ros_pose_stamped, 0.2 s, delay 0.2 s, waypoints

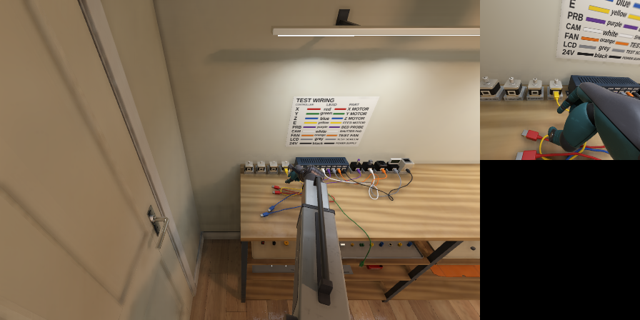R 714 -329 931, 35 35 -87, 73 -69 1, 13, tips 15 25 122, 16 71 123, 6 35 86, -9 31 78, -18 32 70. Base. Camera 35 145 1704, 74 -23 -64, -30 -95 0
pose: {position: {x: 0.7140, y: -0.3292, z: 0.9313}, orientation: {x: -0.887, y: -0.385, z: -0.237, w: 0.096}}
gripper: {position: 0.0132}
thumb: {thumb_x: 0.0153, thumb_y: 0.0248, thumb_z: 0.1217}
index: {index_x: 0.0155, index_y: 0.0708, index_z: 0.1227}
middle: {middle_x: 0.0062, middle_y: 0.0352, middle_z: 0.0858}
ring: {ring_x: -0.0086, ring_y: 0.0313, ring_z: 0.0780}
little: {little_x: -0.0182, little_y: 0.0321, little_z: 0.0702}
base: {forward: 0.0000, left: 0.0000, turn_left: 0.000}

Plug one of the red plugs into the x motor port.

pose: {position: {x: 0.7117, y: -0.3120, z: 0.9073}, orientation: {x: -0.866, y: -0.427, z: -0.232, w: 0.114}}
gripper: {position: 0.0139}
thumb: {thumb_x: 0.0154, thumb_y: 0.0247, thumb_z: 0.1217}
index: {index_x: 0.0153, index_y: 0.0705, index_z: 0.1228}
middle: {middle_x: 0.0062, middle_y: 0.0351, middle_z: 0.0857}
ring: {ring_x: -0.0085, ring_y: 0.0311, ring_z: 0.0772}
little: {little_x: -0.0178, little_y: 0.0325, little_z: 0.0704}
base: {forward: 0.0001, left: 0.0007, turn_left: 0.000}
